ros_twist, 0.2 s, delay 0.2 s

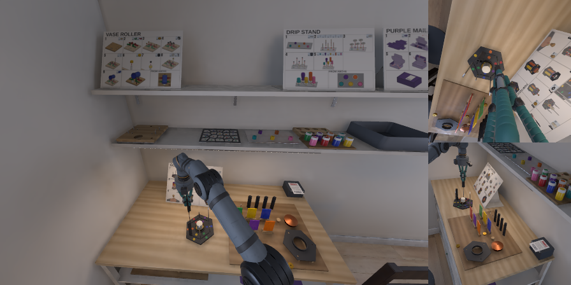R 600 359 211, 1 -1 -100, 34 94 0, 12. Base. Camera 31 173 919, 88 5 -47, 5 -100 0

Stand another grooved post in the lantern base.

twist: {linear: {x: 0.002, y: 0.000, z: -0.168}, angular: {x: -0.01, y: -0.02, z: 0.02}}
gripper: {position: 0.006}
cmd_vel: {linear: {x: 0.000, y: 0.000}, angular: {z: 0.00}}
